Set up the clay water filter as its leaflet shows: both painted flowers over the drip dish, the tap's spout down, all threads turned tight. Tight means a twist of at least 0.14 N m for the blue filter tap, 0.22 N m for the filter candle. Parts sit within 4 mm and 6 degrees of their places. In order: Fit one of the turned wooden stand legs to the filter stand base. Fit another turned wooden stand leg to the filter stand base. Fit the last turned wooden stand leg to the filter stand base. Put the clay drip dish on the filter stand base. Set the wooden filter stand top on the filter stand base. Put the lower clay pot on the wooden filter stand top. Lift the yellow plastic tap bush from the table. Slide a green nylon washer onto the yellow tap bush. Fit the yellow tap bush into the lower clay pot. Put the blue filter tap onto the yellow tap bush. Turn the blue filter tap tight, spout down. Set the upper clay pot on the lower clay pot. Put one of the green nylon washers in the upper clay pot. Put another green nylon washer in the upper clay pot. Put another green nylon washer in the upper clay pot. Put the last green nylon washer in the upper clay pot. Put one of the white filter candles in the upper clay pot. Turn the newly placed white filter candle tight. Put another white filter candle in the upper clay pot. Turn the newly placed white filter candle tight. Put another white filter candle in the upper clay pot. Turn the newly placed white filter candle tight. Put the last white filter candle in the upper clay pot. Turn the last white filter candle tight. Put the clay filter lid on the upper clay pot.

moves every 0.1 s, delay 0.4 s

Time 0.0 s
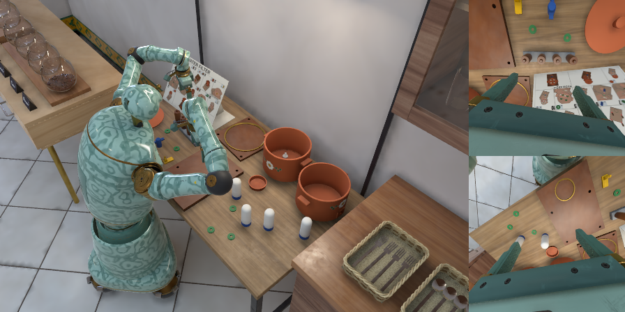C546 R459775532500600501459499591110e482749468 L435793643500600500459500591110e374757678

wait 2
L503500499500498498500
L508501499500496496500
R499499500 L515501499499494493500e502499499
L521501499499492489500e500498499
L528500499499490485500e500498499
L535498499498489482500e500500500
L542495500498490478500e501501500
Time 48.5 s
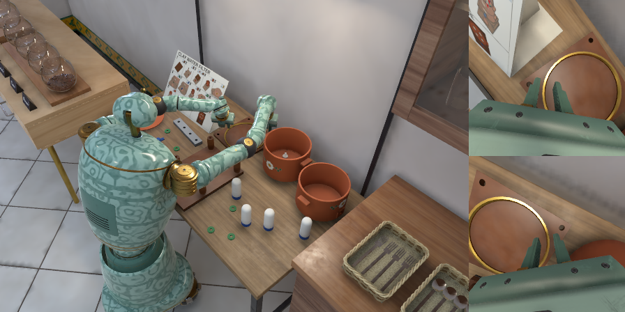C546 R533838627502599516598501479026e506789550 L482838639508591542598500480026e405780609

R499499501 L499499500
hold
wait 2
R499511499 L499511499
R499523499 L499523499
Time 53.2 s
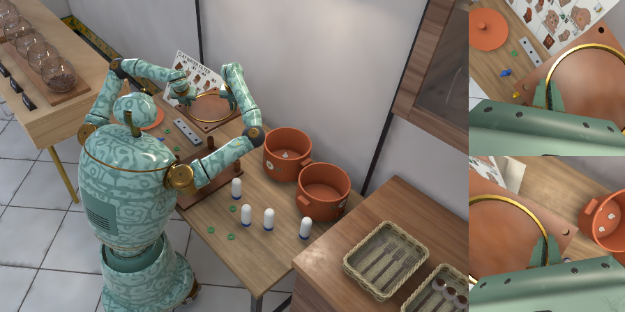C546 R493779604502599516599501483007e513758534 L442780613509591542599498484007e371736618

B454480503
B449474508
B450470513
B457472513
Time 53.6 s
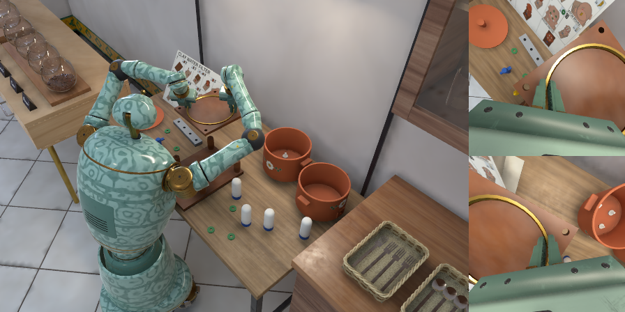C546 R492780596502599515598501482007e510758524 L441781606509591541598498483007e369735610

B469486501
B483496499
hold
hold
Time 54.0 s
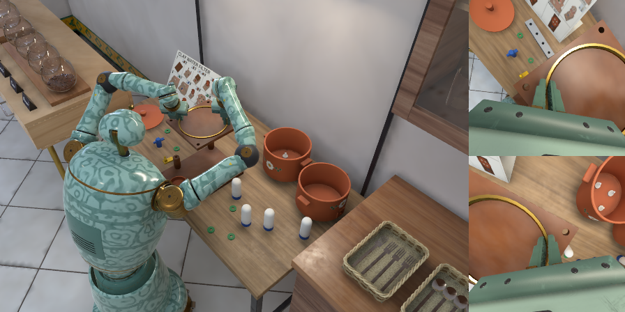C546 R487779574502599517599501483007e507758504 L436780582508591542599498484007e365736588

hold
hold
hold
hold
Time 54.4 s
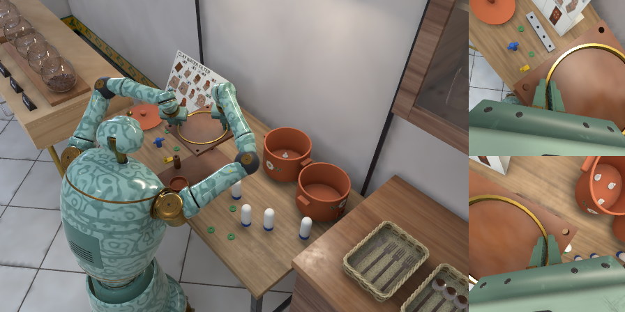C546 R486779570502599516599501483007e506758500 L435780579508591541599498484007e364736584

hold
hold
hold
R500511502500500500500 L500512501500500500500
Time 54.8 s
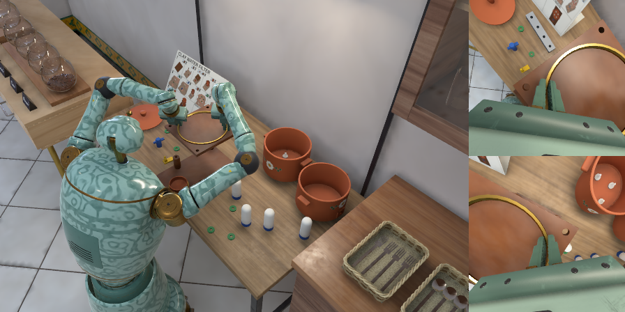C546 R486779570502599516599501483007e506758500 L435780579508591541599498484007e364736584

R500524504 L500526504
R500534504 L500534504
R499536501 L499535502
R499537498 L499536499
